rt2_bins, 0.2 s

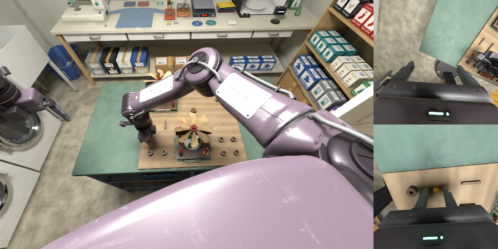R 498 15 45, 0 0 -100, 93 -36 0, 38. L 532 294 322, 0 0 -100, 0 -100 0, 110. Base. Head -23 59. Camera 120 -25 734, 48 -21 -85, -39 -92 0

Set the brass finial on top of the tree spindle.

0 128 128 118 128 128 128 167 128 128 128 128 128 128 0 128 128 128 128 128
